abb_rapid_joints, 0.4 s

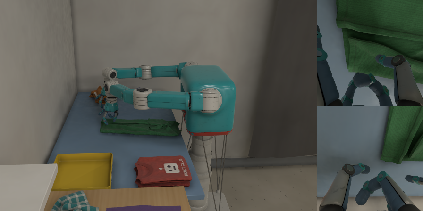R joints 78 34 -55 68 72 -94 -4, 600 -166 86, 12 2 -99, 64 76 9, 29, tips 0 -9 120, -17 0 79, 0 33 123, -98 0 106. L joints 92 12 -76 52 -93 85 -71, 551 -8 51, 4 1 -100, -62 -78 -4, 43, tips 0 23 123, 99 0 106, 0 -33 123, 17 0 79. Torso joints 353. Base. Camera 343 1496 786, -4 -92 -38, -100 3 4
T_ROB_R: MoveAbsJ [78.2,33.8,-54.9,67.8,71.6,-93.6,-4.2], vmax, fine, tool0;
T_ROB_R: g_MoveTo 29.1;
T_ROB_R: Set_thumb [0.0,-9.4,119.9];
T_ROB_R: Set_index [-17.3,0.0,78.9];
T_ROB_R: Set_middle [0.0,33.1,123.4];
T_ROB_R: Set_ring [-98.0,0.0,106.4];
T_ROB_L: MoveAbsJ [92.0,11.6,-76.2,51.5,-93.3,84.7,-70.7], vmax, fine, tool0;
T_ROB_L: g_MoveTo 43.0;
T_ROB_L: Set_thumb [0.0,23.2,123.3];
T_ROB_L: Set_index [98.5,0.0,105.9];
T_ROB_L: Set_middle [0.0,-33.3,123.2];
T_ROB_L: Set_ring [17.1,0.0,78.9];
Set_torso [353.3];
Set_base [0.0,0.0,0.0];

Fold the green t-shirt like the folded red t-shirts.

T_ROB_R: MoveAbsJ [78.6,29.7,-54.6,64.3,71.2,-95.2,7.2], vmax, fine, tool0;
T_ROB_R: g_MoveTo 29.3;
T_ROB_R: Set_thumb [0.0,-9.8,120.0];
T_ROB_R: Set_index [-17.3,0.0,79.5];
T_ROB_R: Set_middle [0.0,32.6,123.2];
T_ROB_R: Set_ring [-97.8,0.0,106.4];
T_ROB_L: MoveAbsJ [92.1,12.7,-75.9,49.7,-92.1,85.4,-86.1], vmax, fine, tool0;
T_ROB_L: g_MoveTo 43.3;
T_ROB_L: Set_index [97.9,0.0,105.7];
T_ROB_L: Set_middle [0.0,-33.6,123.2];
T_ROB_L: Set_ring [17.1,0.0,79.5];
